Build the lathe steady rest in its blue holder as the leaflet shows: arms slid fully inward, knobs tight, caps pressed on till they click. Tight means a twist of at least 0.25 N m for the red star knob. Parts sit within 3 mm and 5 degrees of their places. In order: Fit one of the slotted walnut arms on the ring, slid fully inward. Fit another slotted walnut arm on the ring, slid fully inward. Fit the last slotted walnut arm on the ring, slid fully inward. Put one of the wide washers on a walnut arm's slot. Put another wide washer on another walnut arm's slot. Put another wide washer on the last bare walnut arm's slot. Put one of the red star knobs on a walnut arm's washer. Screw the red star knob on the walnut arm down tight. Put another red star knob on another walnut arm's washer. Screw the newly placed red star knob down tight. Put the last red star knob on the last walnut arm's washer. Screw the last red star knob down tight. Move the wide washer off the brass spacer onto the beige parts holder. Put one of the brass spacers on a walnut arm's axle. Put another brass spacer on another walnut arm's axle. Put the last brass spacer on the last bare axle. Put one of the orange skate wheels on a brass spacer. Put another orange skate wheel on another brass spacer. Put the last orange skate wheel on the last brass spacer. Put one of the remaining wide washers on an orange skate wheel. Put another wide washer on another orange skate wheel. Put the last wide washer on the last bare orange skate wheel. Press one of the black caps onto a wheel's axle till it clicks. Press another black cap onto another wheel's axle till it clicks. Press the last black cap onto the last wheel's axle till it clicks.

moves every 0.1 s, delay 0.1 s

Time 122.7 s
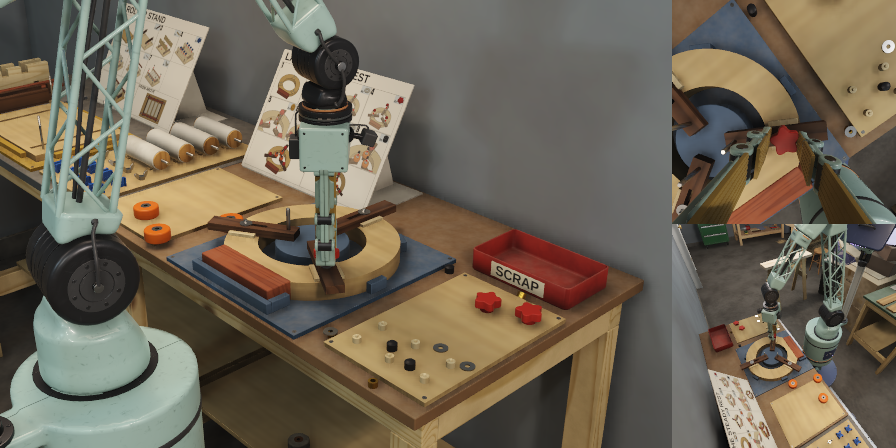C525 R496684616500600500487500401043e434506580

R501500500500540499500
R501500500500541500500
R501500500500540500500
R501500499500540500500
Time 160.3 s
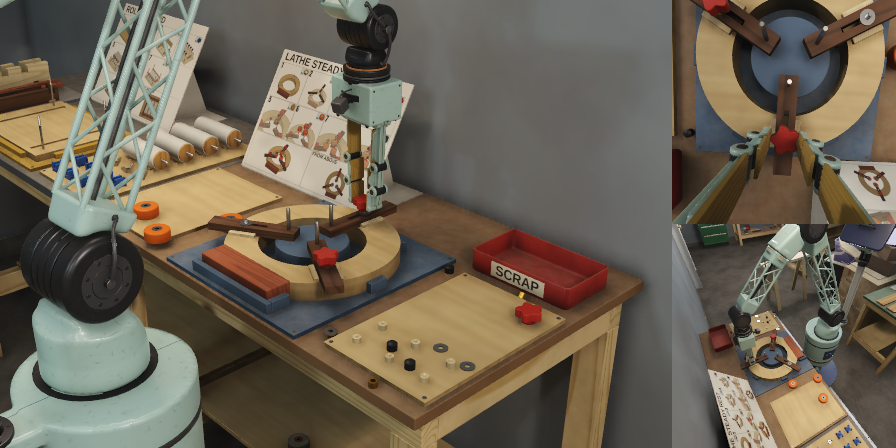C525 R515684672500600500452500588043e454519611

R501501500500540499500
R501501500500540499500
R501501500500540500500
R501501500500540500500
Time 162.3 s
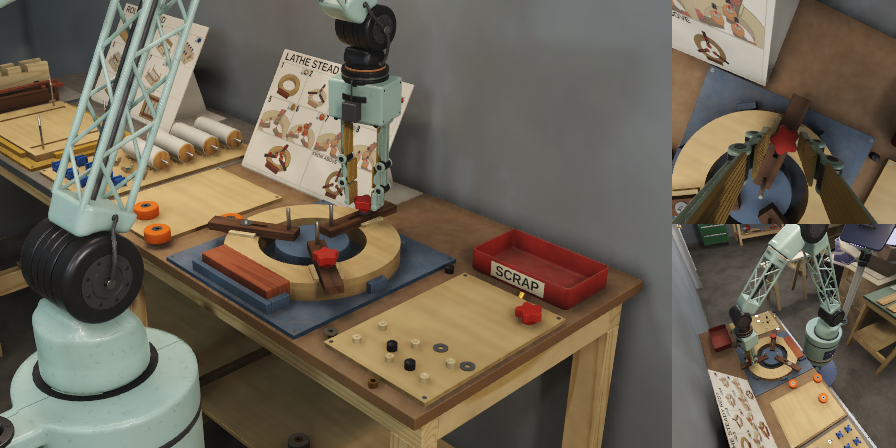C525 R514684672500600500585500447058e453519611

hold
R500500500500491500500
R500500500500474500500
R500500500500463500500
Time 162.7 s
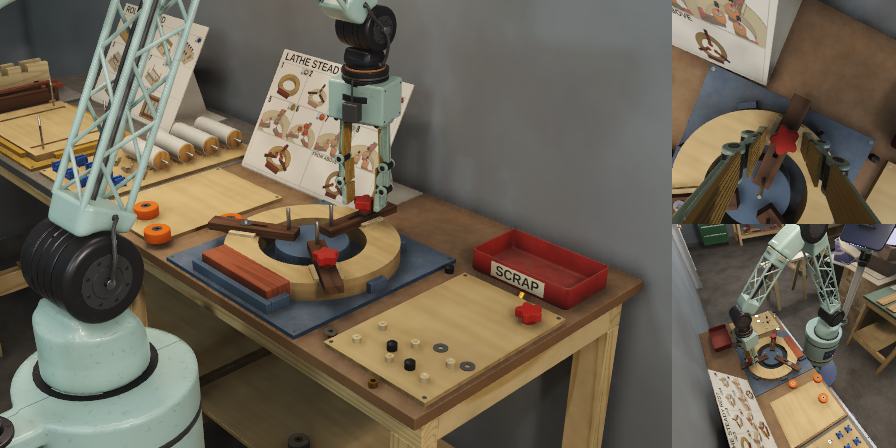C525 R514684672500600500587500451058e453519611

R500500500500460500500
R500500500500460500500
R501500500500459500500
R501500500500459500500
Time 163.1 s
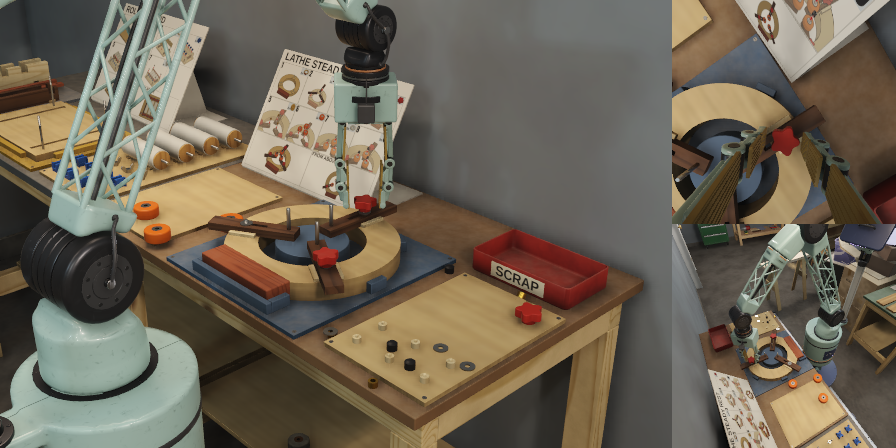C525 R514684672500600500600500508058e453519611

R500500499500460500500
R500500499500460500500
R500500500500460500500
R500500501500460500500
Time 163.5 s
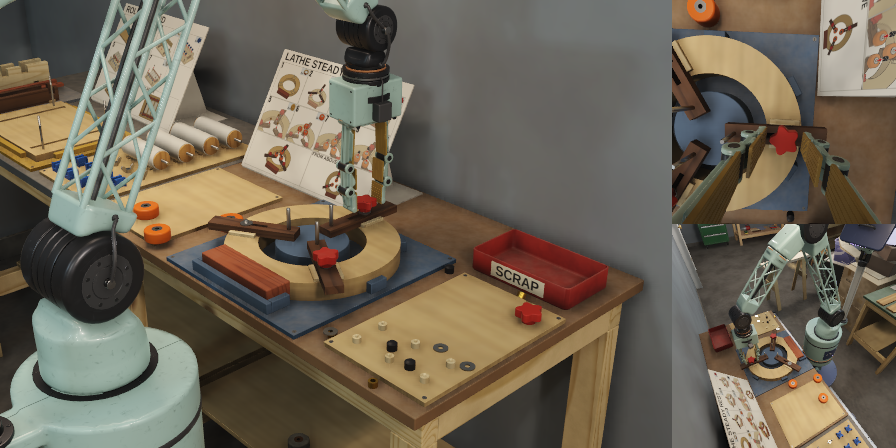C525 R514684672500600500576500565058e454519611

R500500500500460500500
R500500500500460500500
R500500500500460500500
R500500500500460500500
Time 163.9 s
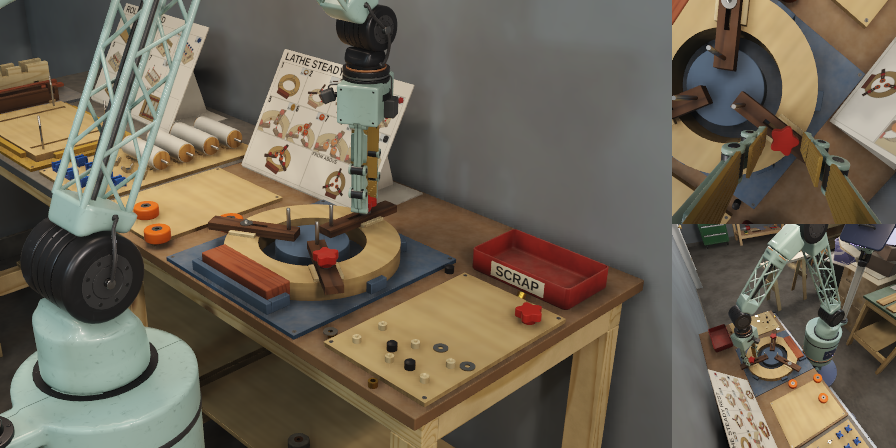C525 R514684672500600500524500597058e454519612

R501500500500460500500
R500500500500460500500
R500500500500460500500
R500500500500460500500
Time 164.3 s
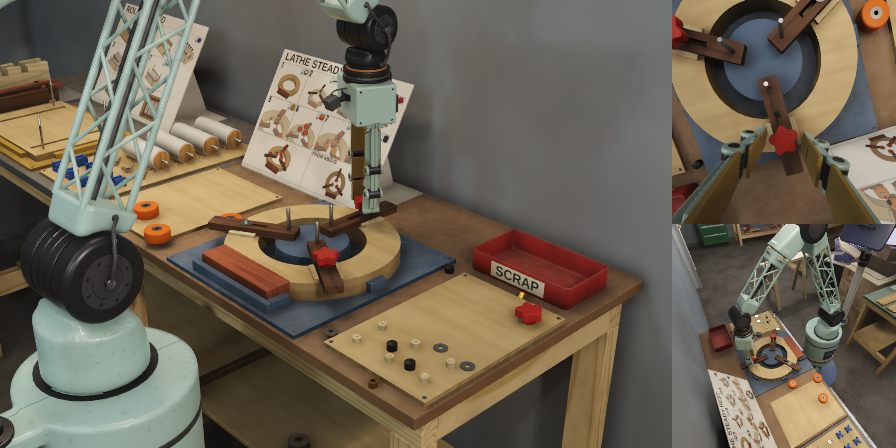C525 R514684672500600500456500590058e454519612

R501500500500460500500
R500500499500460500500
R500500499500460500500
R500500500500460500500
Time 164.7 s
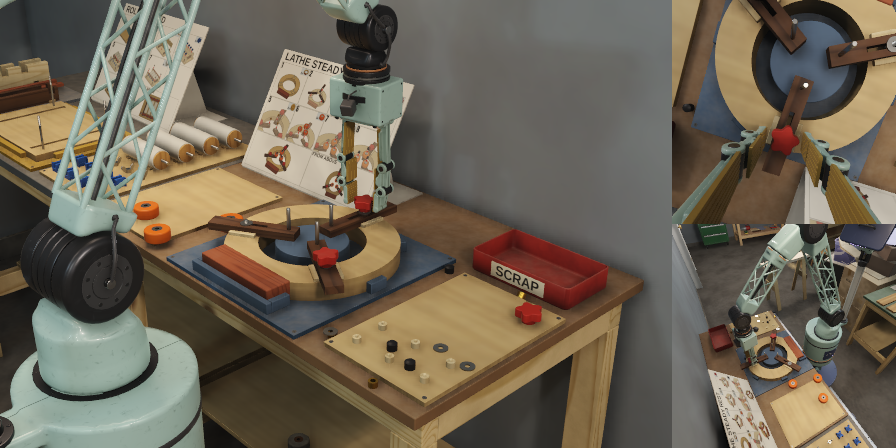C525 R515684672500600500416500554058e454519612

R500500500500460500500
R500500500500460500500
R500500500500460500500
R500500500500460500500
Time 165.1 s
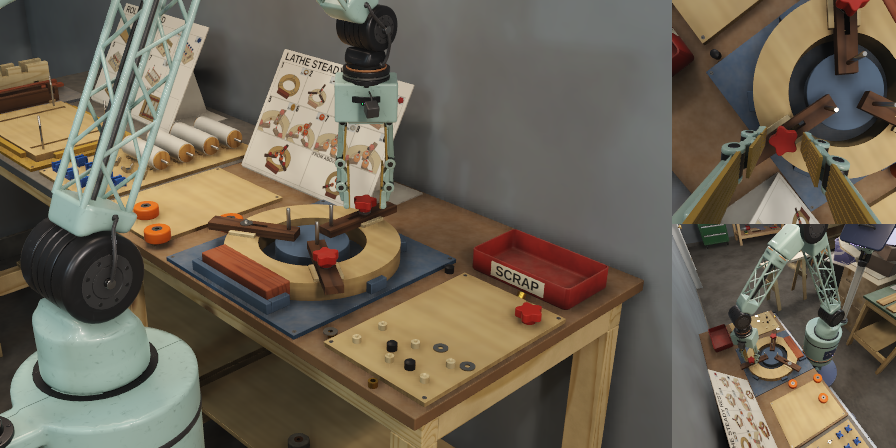C525 R515684672500600500400500495058e454519612

R500500500500460500500
R501500500500460500500
R501500500500459500500
R500500500500460500500
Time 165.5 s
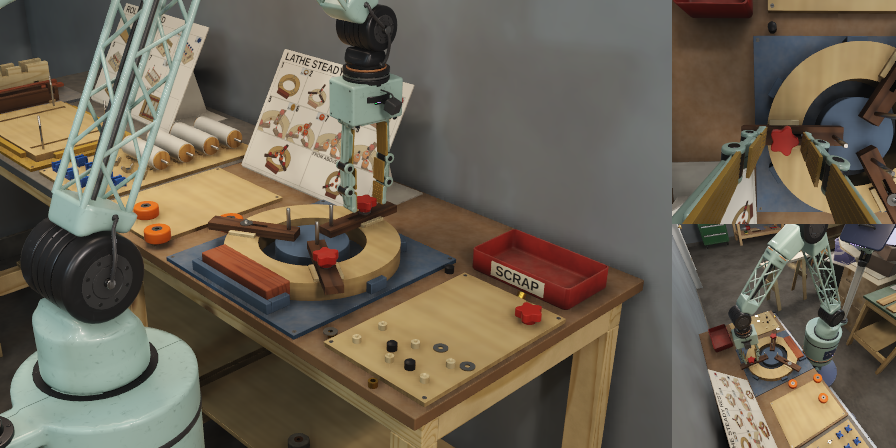C525 R515684672500600500422500438058e454519612

R500500500500460500500
R500500500500460500500
R500500500500460500500
R500500500501460500500
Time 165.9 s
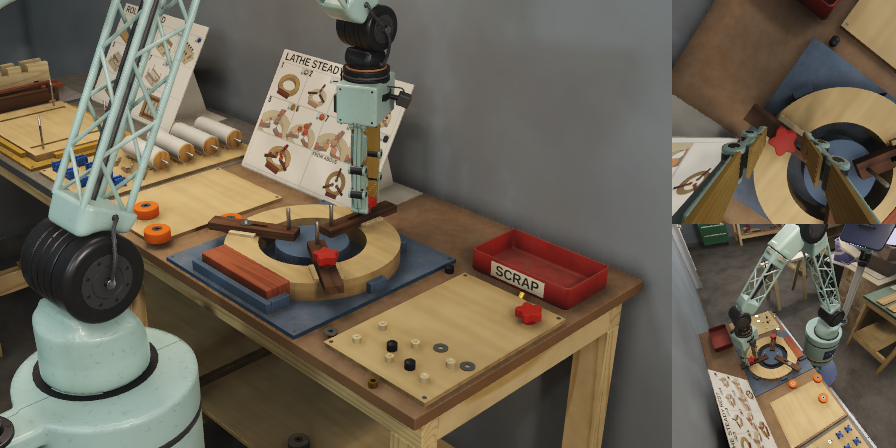C525 R515684672500600500480500402058e454519612

R500500500500460500500
R500500499500464500500
R500500500500479500500
R500500499500494500500
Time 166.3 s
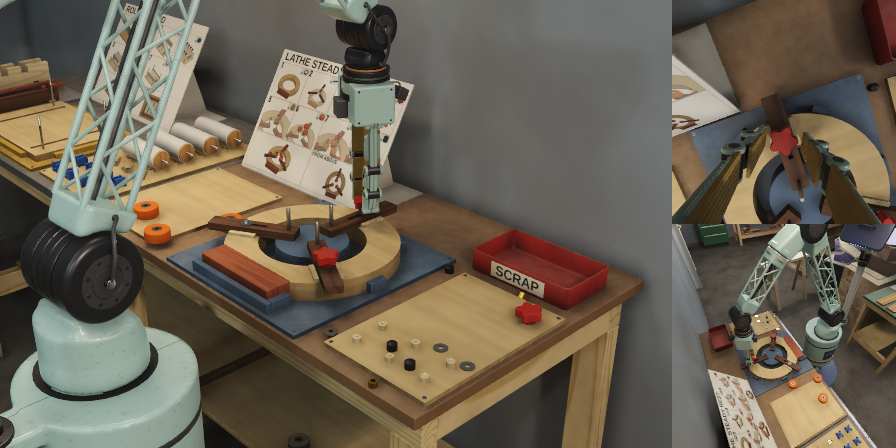C525 R515684672500600500532500405058e454519611

R500500500
hold
R500500500500500500475
hold
hold
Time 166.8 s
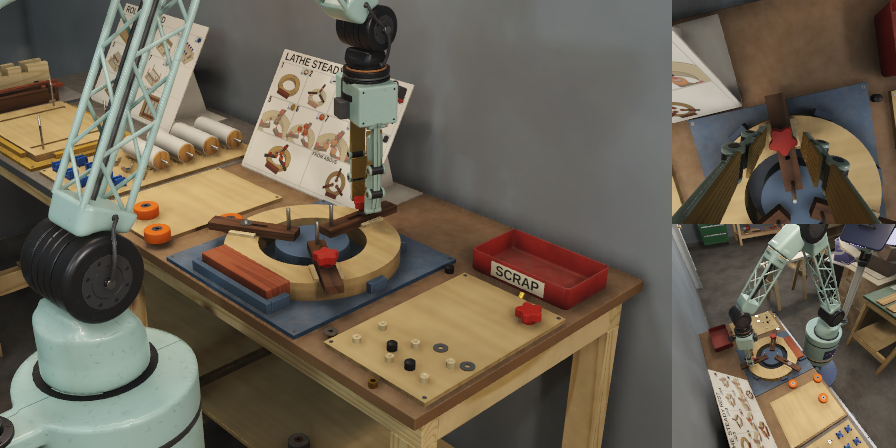C525 R515684672500600500537500407058e454519611

hold
hold
hold
R500500500500504500500
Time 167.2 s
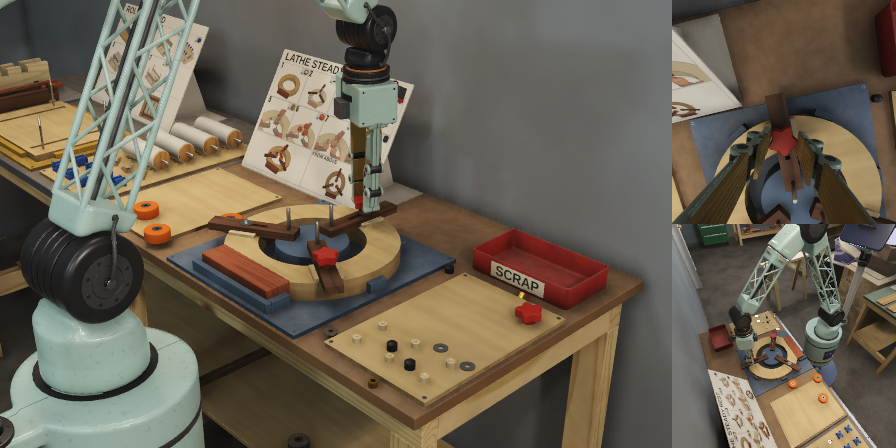C525 R515684672500600500537500407043e454519611

R500500500500519500500
R500500500500534500500
R499500500500540500500
R499500500500540500500
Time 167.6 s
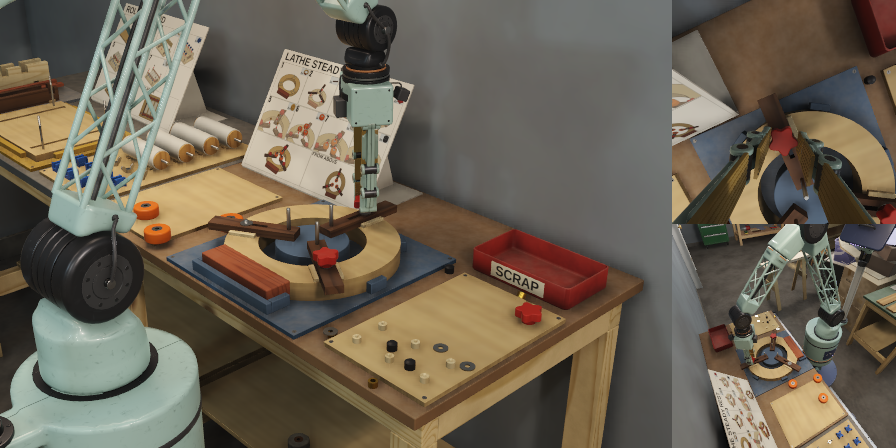C525 R515684672500600500510500401043e454519611

R499500500500540500500
R499500500500540500500
R499500500500541500500
R499500500500541500500
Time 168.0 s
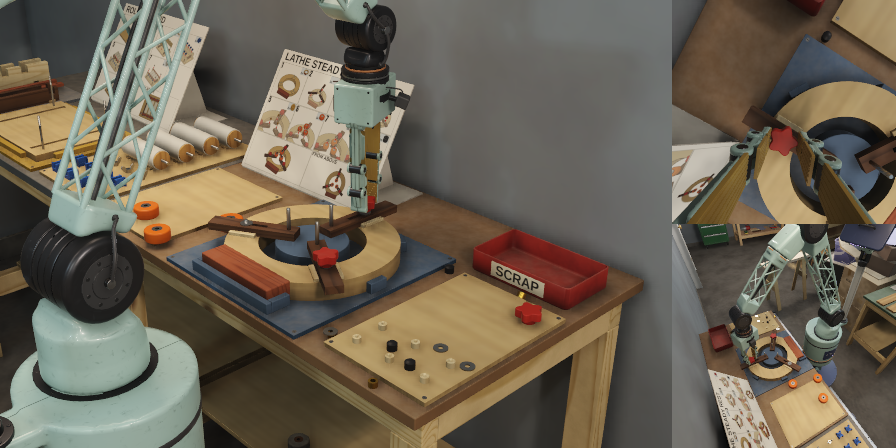C525 R514684672500600500451500413043e453519611

R499500500500540500500
R499500500500540500500
R500500500500540500500
R500500501500540500500
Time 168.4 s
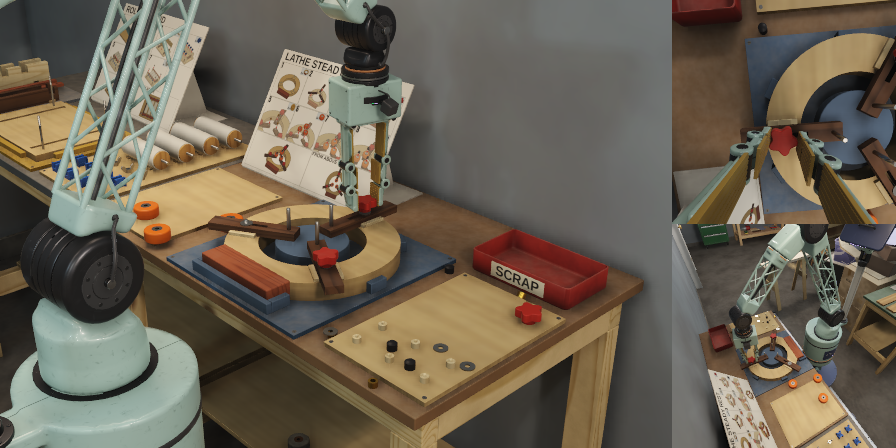C525 R514684672500600500409500459043e453519612

R500500501500540500500
R500500501500540500500
R500500501500540500500
R500500501500540500500
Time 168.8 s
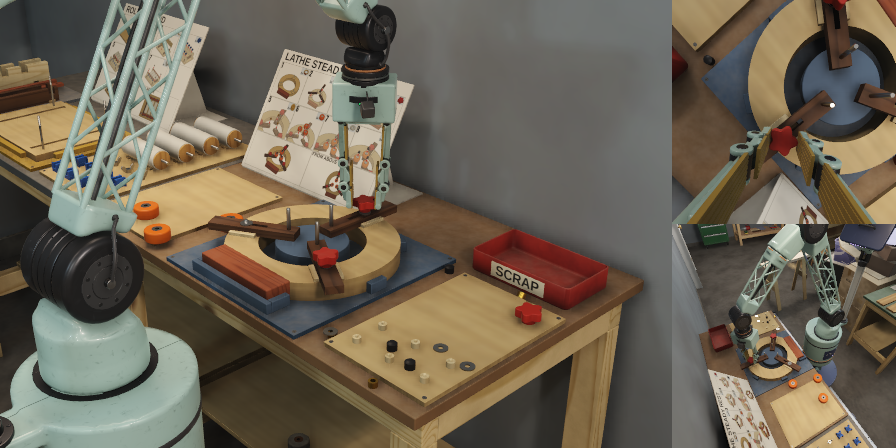C525 R514684672500600500402500519043e454519612

R500500501500540500500
R500500501500540500500
R500500501500541500500
R500500500500541500500
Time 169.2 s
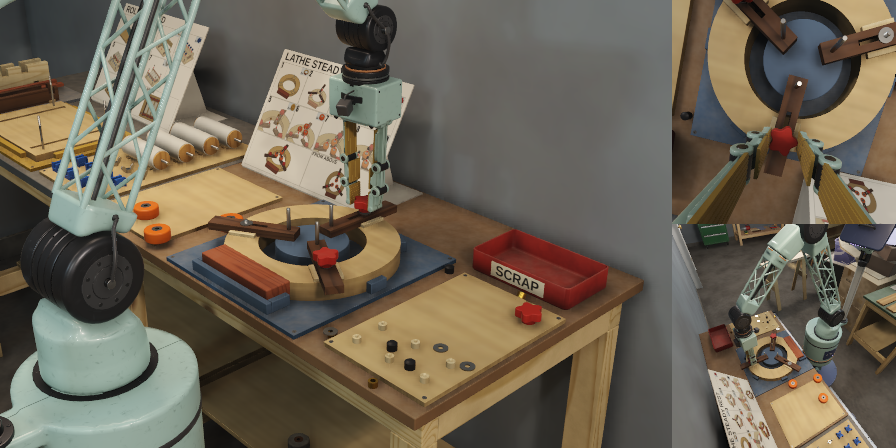C525 R514684672500600500437500578043e454519612

R500500500500540500500
R500500500500540500500
R500500500500540500500
R501500500500540500500
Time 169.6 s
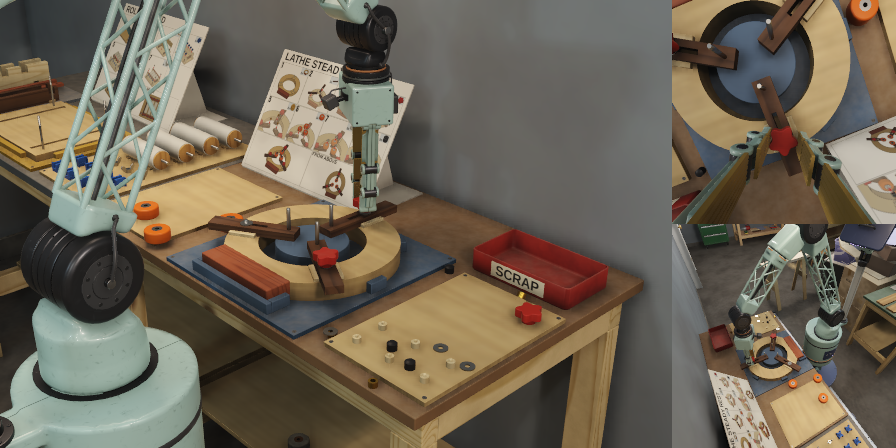C525 R514684673500600500486500599043e454519612

R501500500500540500500
R500500500500540500500
R500500500500541500500
R500500500500540500500
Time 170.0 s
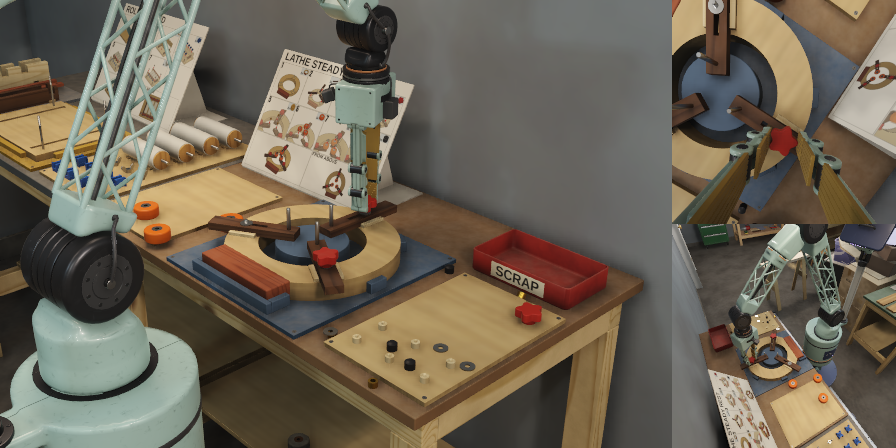C525 R515684673500600500553500585043e454519612

R501500500500540500500
R501500500500540500500
R500500500500540500500
R500500500500540500500
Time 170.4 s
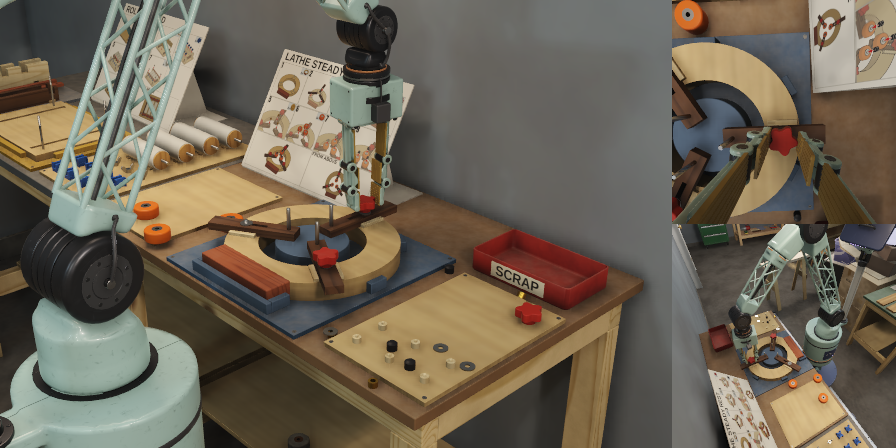C525 R515684672500600500592500538043e454519612

R500500499500540500500
R500500499500540500500
R500500499500541500500
R500500499500540500515
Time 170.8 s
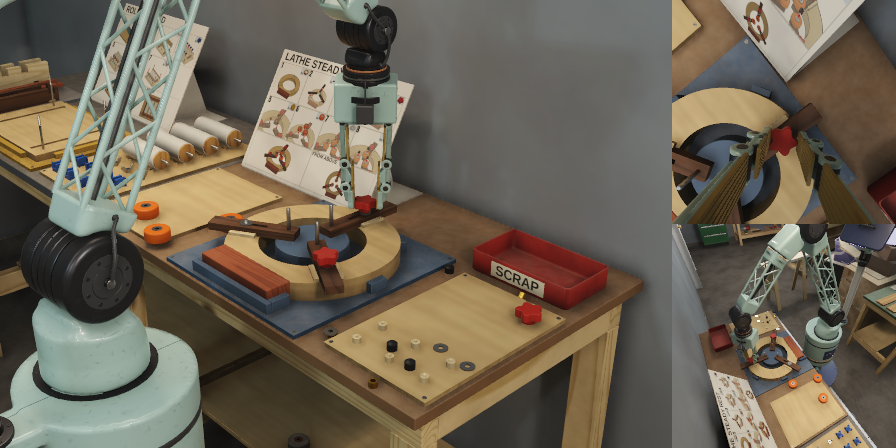C525 R515684672500600500599500485043e454519612

R500500500500528500500
hold
R500500500
hold
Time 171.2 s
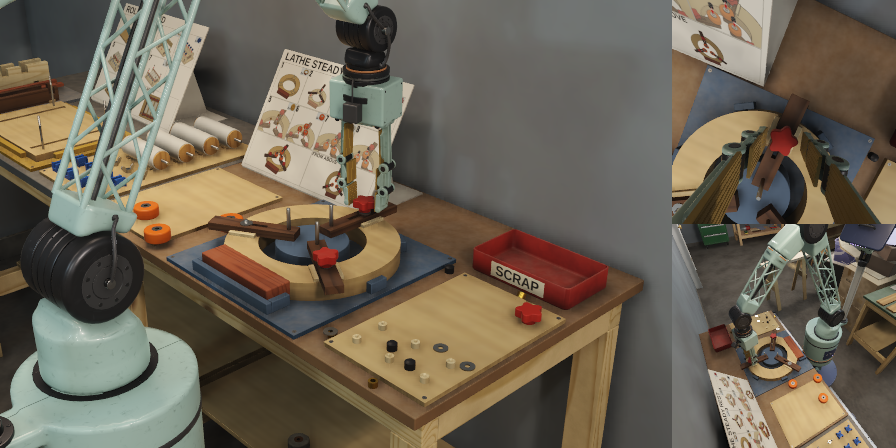C525 R515684672500600500584500446058e454519611

R500500500500488500500
R500500500500471500500
R500500500500461500500
R500500500500459500500
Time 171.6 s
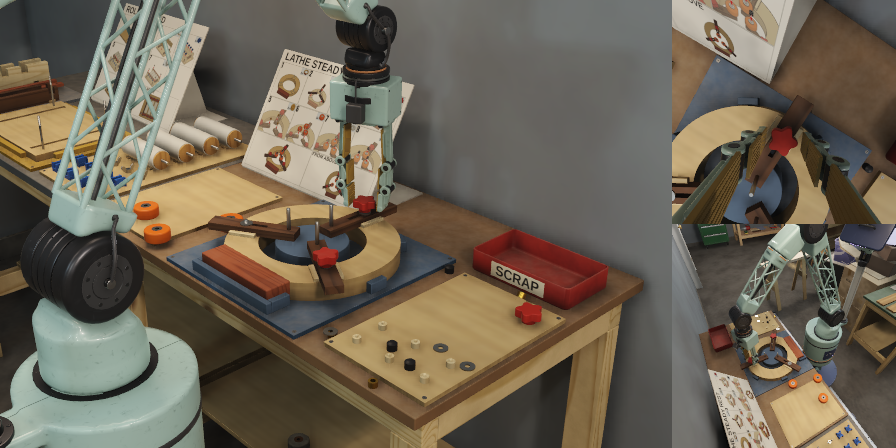C525 R515684672500600500596500473058e454519611

R500500500500460500500
R500500500500460500500
R500500500499460500500
R500500500499460500500
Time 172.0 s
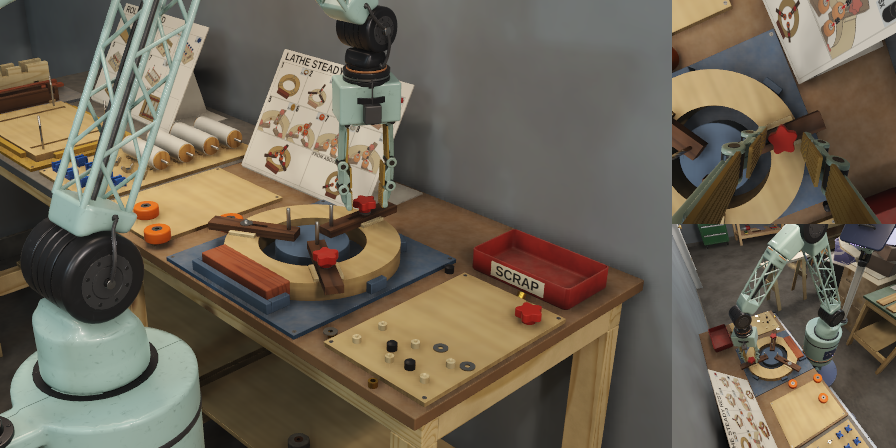C525 R515684672500600500594500534058e454519612

R499500501500460500500
R500500500500460500500
R500500500500460500500
R500500500500460500500
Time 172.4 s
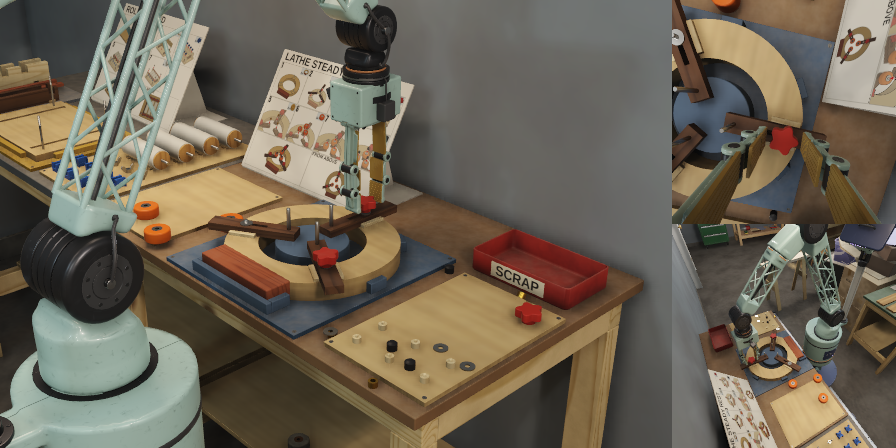C525 R515684672500600500557500582058e454519612

R500500500500460500500
R500500500500460500500
R500500500500460500500
R499500500500460500500
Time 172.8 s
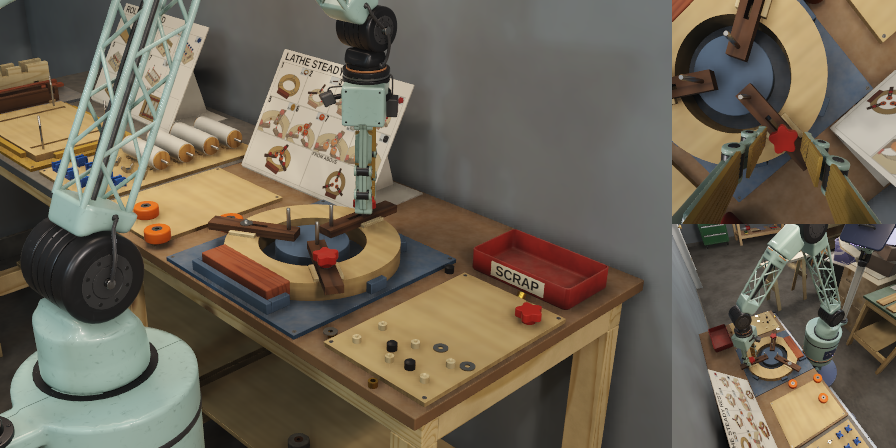C525 R515685672500600500506500600058e454519612

R500500500500460500500
R500500500500460500500
R500500500499460500500
R500500501499460500500
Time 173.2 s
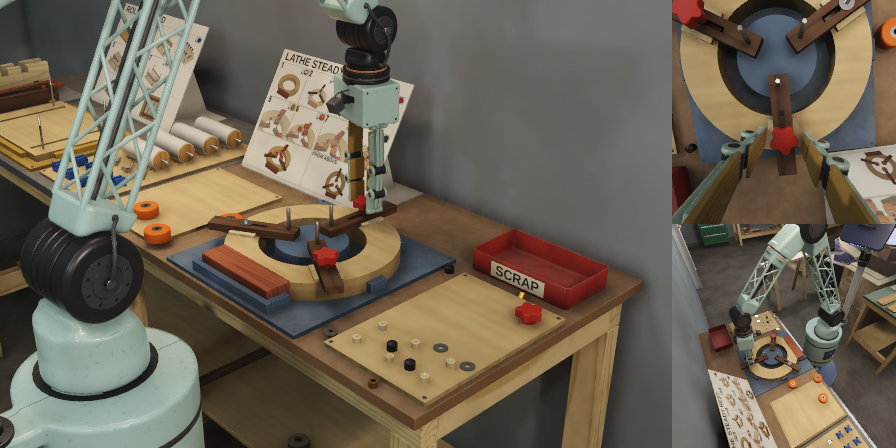C525 R515684672500600500447500585058e454519611

R500500501500460500500
R500500500500460500500
R500500500500460500500
R500500500500460500500
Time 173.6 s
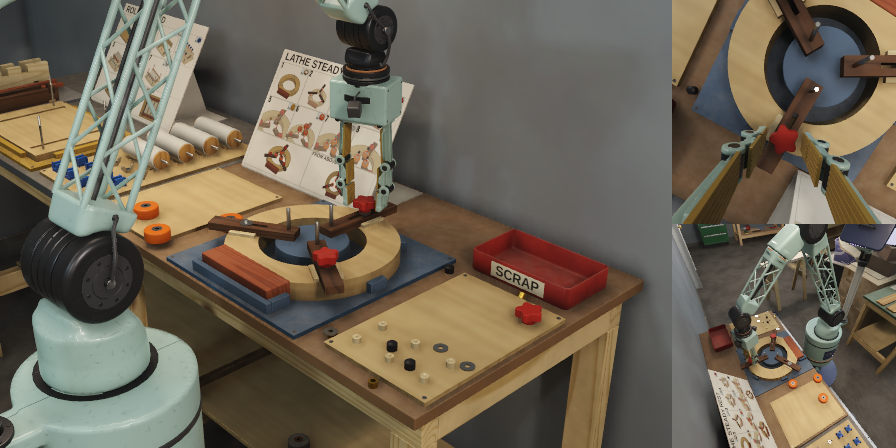C525 R515684672500600500408500538058e454519612

R500500500500460500500
R499500500500460500500
R499500500500459500500
R500500500500460500500
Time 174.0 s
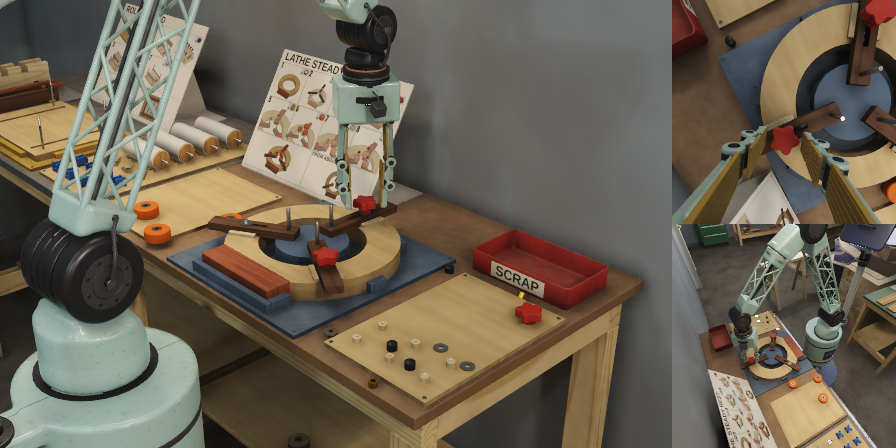C525 R514684672500600500405500470058e454519612

R500500500500460500500
R500500500500460500500
R500500500500460500500
R500500500500460500500
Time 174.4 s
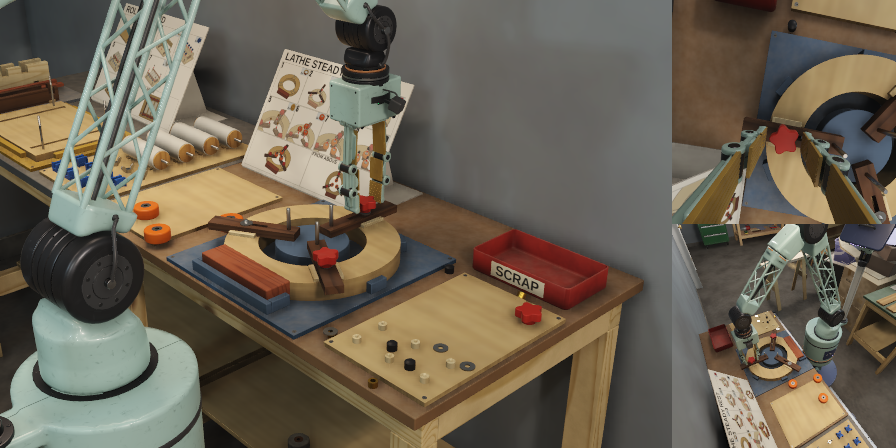C525 R514684672500600500440500420058e454519612

R500500500500460500500
R500500500500460500500
R500500501500460500500
R500500500500460500500
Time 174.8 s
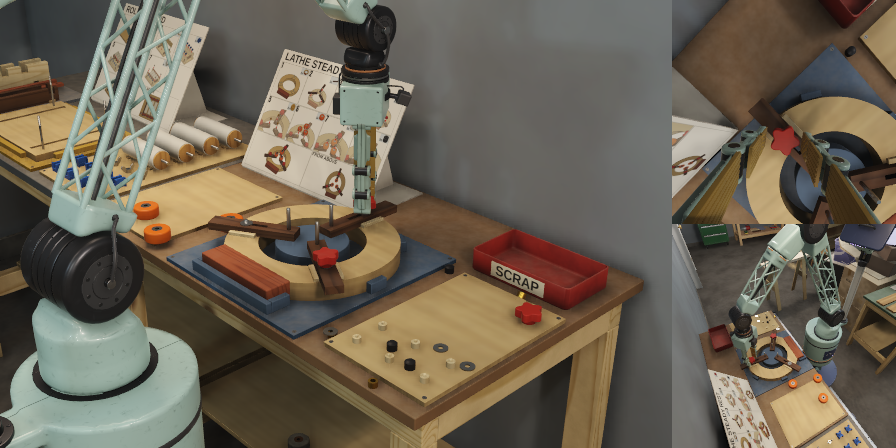C525 R514685672500600500498500400058e454519612

R500500500500466500500
R500500500500482500500
hold
hold
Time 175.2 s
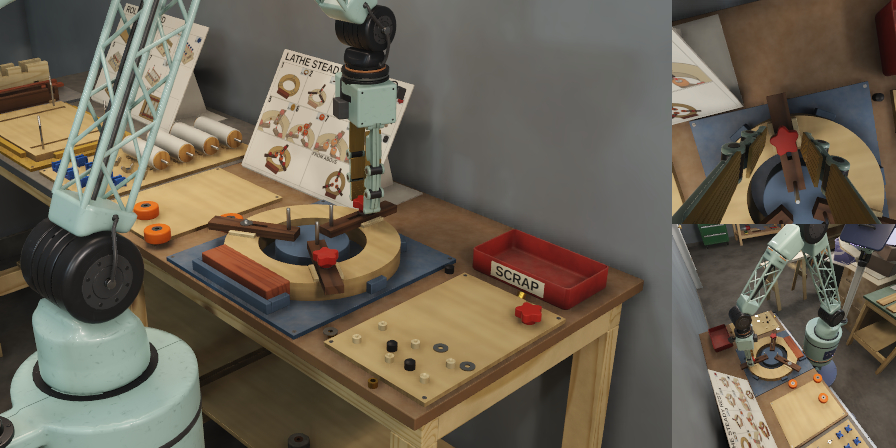C525 R514684673500600500537500407058e454519612

R500500500500501500475
hold
hold
hold
